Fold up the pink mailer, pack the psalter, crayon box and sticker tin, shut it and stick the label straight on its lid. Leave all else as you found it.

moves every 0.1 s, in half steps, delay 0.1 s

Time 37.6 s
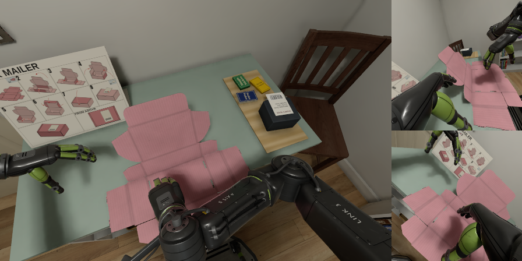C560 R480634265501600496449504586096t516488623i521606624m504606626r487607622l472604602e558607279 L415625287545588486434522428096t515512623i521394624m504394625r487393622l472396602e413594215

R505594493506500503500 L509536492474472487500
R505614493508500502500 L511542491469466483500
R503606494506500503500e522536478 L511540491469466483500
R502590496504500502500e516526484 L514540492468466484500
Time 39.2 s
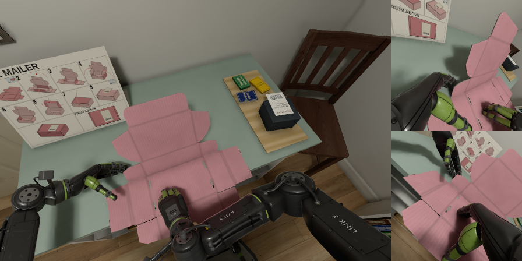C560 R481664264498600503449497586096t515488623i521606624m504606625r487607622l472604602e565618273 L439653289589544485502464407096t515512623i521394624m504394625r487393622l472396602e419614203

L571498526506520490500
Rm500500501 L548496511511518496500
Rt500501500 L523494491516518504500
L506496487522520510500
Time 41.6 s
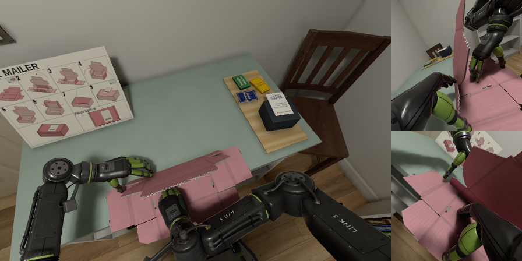C560 R481664264498600503449497586096t516492623i521606624m504606626r487607622l472604602e565618273 L448657288532594490412525459096t515512623i521395624m504394625r487393622l472396602e425612214

Rt500501500 L507500496493518511500
L510500497485518514500i502499500
L510500497483516515500i502501500
Rm501500500 L510504497484516516500i502503501
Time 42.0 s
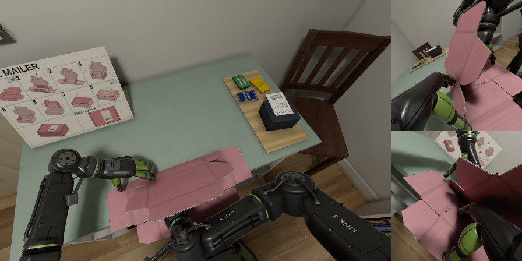C560 R481664264498600503449497586096t516492623i521606624m504606626r487607622l472604602e565618273 L449657287521596479406514469096t515512623i521394624m504394625r487393622l472396602e427609221

Rm500500499 L509508495486516515500i501505501
L509512492485514518500i501507502
L508516491487512521500i502508503
Rm500500501 L506518490491510517500i502511503
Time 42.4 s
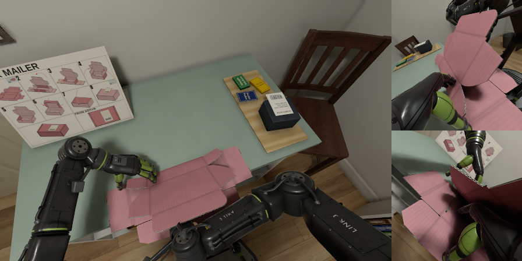C560 R481665264499600503449497586096t516492623i521606624m504607624r487607622l472604602e565618273 L449657287509595469403502477096t515512623i520394623m504394625r487393622l472396602e430605228

L505520488i502513504
Li502514504
Rm500500502 Li503514504
hold
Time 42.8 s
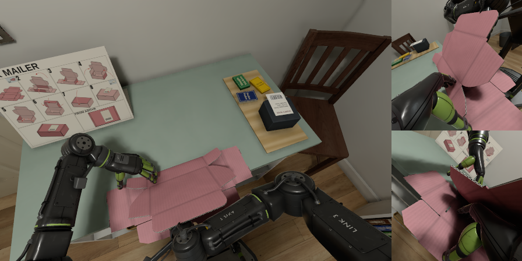C560 R481664264498600503449497586096t516493623i521606624m504607625r487607622l472604602e565618273 L450657287508594468402501479096t515512623i520396625m504394625r487393622l472396602e430604229

hold
Rt500499500
Rt500496500
hold
Rt500496500 Li504512503
hold
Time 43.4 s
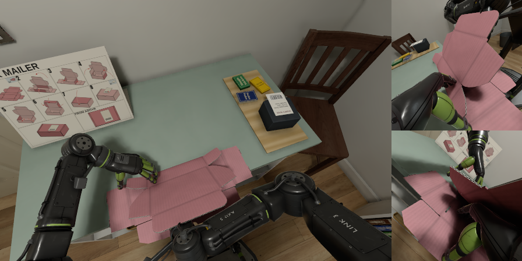C560 R481664264498600503449497586096t515489623i521606624m504606626r487607622l472604602e565618273 L450657287508594468402501478096t515512623i520396625m504394625r487393622l472396602e430604228

R503508501500500500500 L502522487
R503514498510500506500 L504526484500508512500
R505520497519500510500t500501500m500501500 L505530481504512514500
R505522497524502514500 L504534479506514515500i503512503
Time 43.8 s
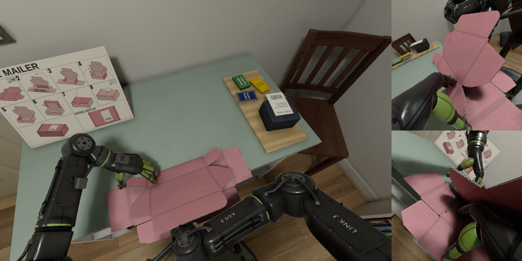C560 R481665264496600508449491586096t515487623i521606624m504605626r487607622l472604602e565619272 L450657287507595469402501479096t515512623i521397625m504394625r487393622l472396602e430605228

R503522498522502515500t500502501 L503538477505514516500
R503514498512500509500m500500499 L503538477500510516500
Rt501502501m501500499
Li505514503
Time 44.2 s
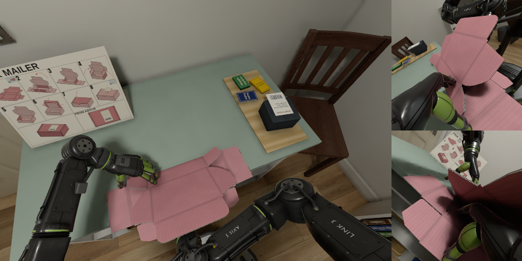C560 R480668264486596522451474583096t514487623i521606624m504607625r487607622l472604602e567622269 L450657287505597475401500483096t515512623i519395624m504394625r487393622l472396602e429606226

Rm501499500
R503502501499500498500t502502501 L505536481495506515500i506514503
R501498502493500495500m500498501 L502532483495500507500
R501492502485500490500 L498526485497494499500
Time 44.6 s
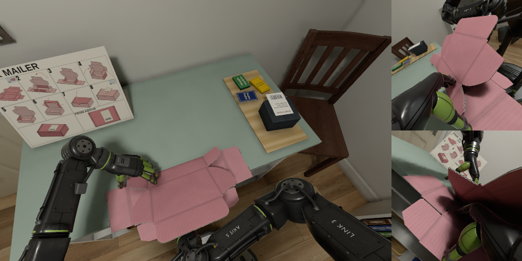C560 R481668264487597521451475584096t515487623i521606624m504608624r487607622l472604602e567622270 L450657287506597475402502482096t515512623i520396624m504394625r487393622l472396602e429606225

R501490502481500488500e494486513 L495518487498492497500i505514503
R501492502481500488500m500497501e492484514 L495508491499492494500
R501492502480500489500 L494500494499490491500
R501492502480500489500 L494494497505488488500i502513503
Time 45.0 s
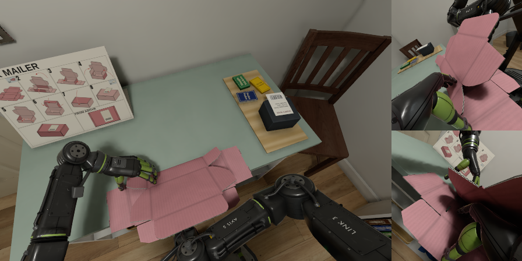C560 R481666264495599509449490586096t516488623i521606624m505608625r487607622l472604602e565619272 L450658287518595476404512473096t515512623i523400626m504394625r487393622l472396602e428608223

Rt499500500m499496502 L493494500517480485500
L491496501521472485500i501506501
Rt499499500 L489494502501468486500i499502500
R503504498 L492494502478468485500i499499500
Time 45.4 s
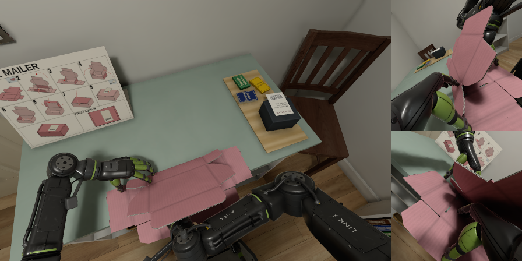C560 R480665264498600503449496586096t515489623i521606624m503608625r487607622l472604602e565618272 L448657288532594490412525459095t515512623i525410628m504394625r487393622l472396602e425613214

Rm501495501 L498494504466468485500i498499500
L499494505464468486500i499498500
Rm501495501 L499494503466468485500i499496499
L500494500466468485500i499495499
